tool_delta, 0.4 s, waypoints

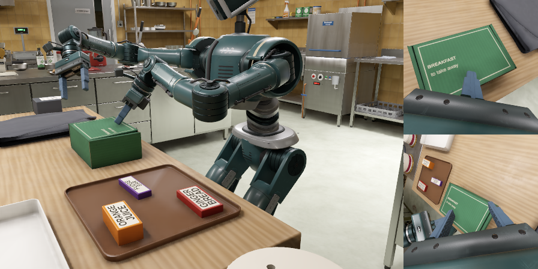R -412 175 1094, 18 81 -56, -90 37 25, 77. L -269 265 1066, -61 79 1, 2 0 100, 0. Base. Camera 372, 0 28 96, 100 1 0

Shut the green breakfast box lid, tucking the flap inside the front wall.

R436502411465506509487 L498501502500500500500 B500500500
